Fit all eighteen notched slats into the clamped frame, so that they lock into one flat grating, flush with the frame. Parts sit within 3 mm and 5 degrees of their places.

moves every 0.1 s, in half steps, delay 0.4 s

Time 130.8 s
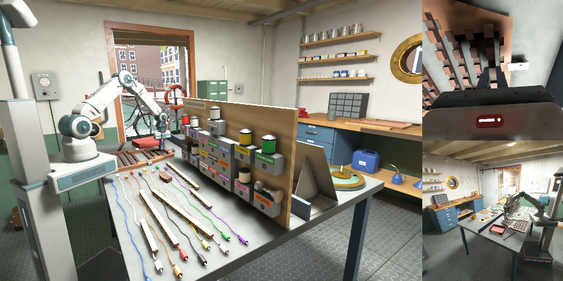C515 R414612625501600500585500553015e373491576

R500504498
R502508498
R502510498
R502508498
R502510498
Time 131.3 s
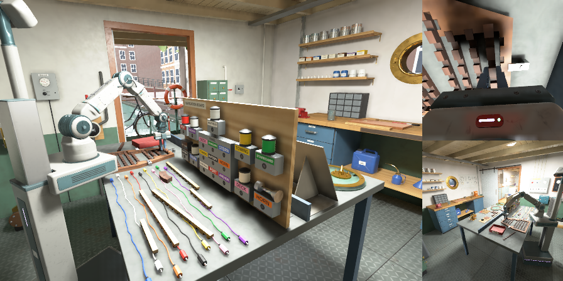C515 R414612625500600500585500553015e374492576

R500510500
R500512500
R500512500
R500512500
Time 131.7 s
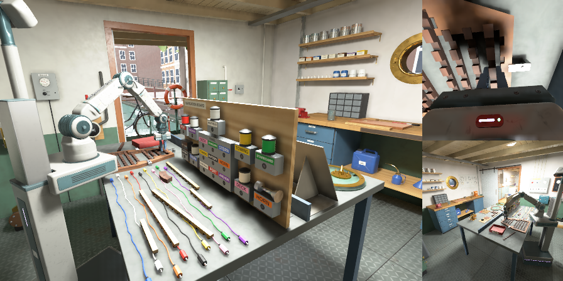C515 R414614624500600500585500553015e374493577

R500512500
R500512500
R500514500
R500512500
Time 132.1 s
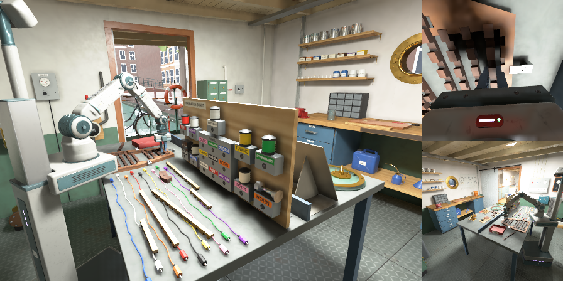C515 R414616624500600500585500553015e375494578

R500512500
R500500500500500500500
hold
hold
